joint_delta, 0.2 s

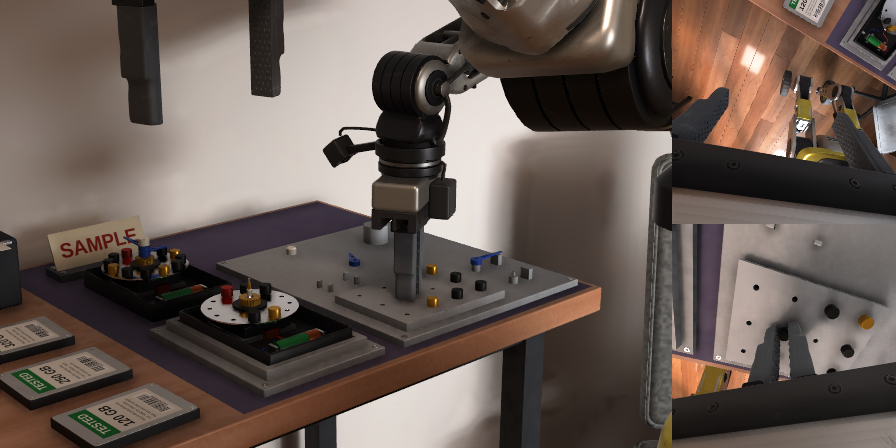R joints 87 35 -106 114 -99 75 66, 367 -104 880, 0 0 -100, 27 -96 0, 11. L joints -8 122 33 125 -51 89 -134, 298 271 1142, 0 0 -100, 0 -100 0, 110. Torso joints 429. Base. Camera -190 824 1266, 55 -79 -28, -82 -57 -1

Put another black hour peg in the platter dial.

R505499496501503497500497 L500500500500500500500500 B500500500
